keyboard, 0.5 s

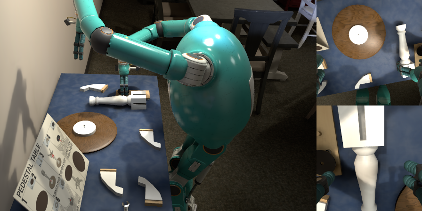R -120 930 1519, 4 100 1, 6 0 -100, 99, tips 0 -59 146, 12 58 146, -12 58 146. L -280 633 1333, 0 100 0, 22 0 98, 126, tips 0 75 145, 12 -74 147, -12 -74 147. Base. Camera 1059, 4 56 82, 100 -7 0

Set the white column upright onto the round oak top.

R> d7 f38 w3 x28 thumb 0 13 0 index 0 -16 0 middle 0 -16 0
